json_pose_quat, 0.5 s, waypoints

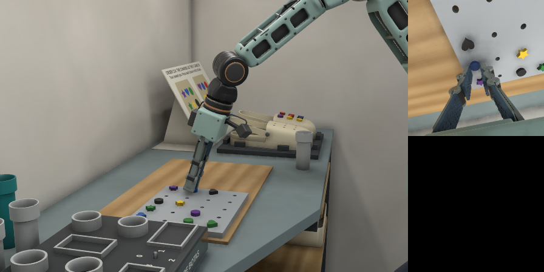R 596 168 46, 32 -1 -95, 2 100 0, 19. Base. Camera 258 1241 401, 27 -94 -21, -96 -28 0
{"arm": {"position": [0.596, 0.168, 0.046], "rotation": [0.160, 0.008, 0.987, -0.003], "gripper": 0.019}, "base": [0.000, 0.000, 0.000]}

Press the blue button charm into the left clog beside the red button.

{"arm": {"position": [0.593, 0.148, 0.092], "gripper": 0.009}}
